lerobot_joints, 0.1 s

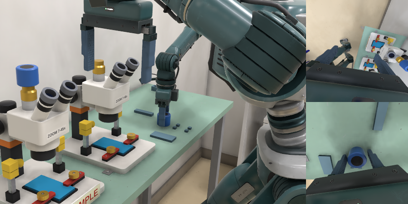R joints 81 67 -114 130 -114 68 72, 304 -259 2, 0 0 -100, -7 -100 0, 62. L joints 151 76 -118 113 -64 112 -71, 329 366 351, 1 -1 -100, 94 -35 1, 110. Torso joints 361. Base. Camera 175 1018 541, 12 -93 -35, -99 -15 4
{"right_j1.pos": 81.2, "right_j2.pos": 67.1, "right_j3.pos": -114.1, "right_j4.pos": 129.6, "right_j5.pos": -114.3, "right_j6.pos": 68.4, "right_j7.pos": 72.0, "right_grip.pos": 56, "left_j1.pos": 150.6, "left_j2.pos": 75.7, "left_j3.pos": -118.1, "left_j4.pos": 113.1, "left_j5.pos": -64.3, "left_j6.pos": 112.3, "left_j7.pos": -71.4, "left_grip.pos": 100, "t1.pos": 360.9, "forward.pos": 0.0, "left.pos": 0.0, "turn_left.pos": 0.0}

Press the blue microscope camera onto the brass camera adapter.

{"right_j1.pos": 81.1, "right_j2.pos": 67.5, "right_j3.pos": -114.0, "right_j4.pos": 129.7, "right_j5.pos": -114.4, "right_j6.pos": 67.9, "right_j7.pos": 71.8, "right_grip.pos": 20, "left_j1.pos": 150.6, "left_j2.pos": 75.7, "left_j3.pos": -118.1, "left_j4.pos": 113.1, "left_j5.pos": -64.3, "left_j6.pos": 112.3, "left_j7.pos": -71.4, "left_grip.pos": 100, "t1.pos": 360.9, "forward.pos": 0.1, "left.pos": 0.0, "turn_left.pos": 0.0}
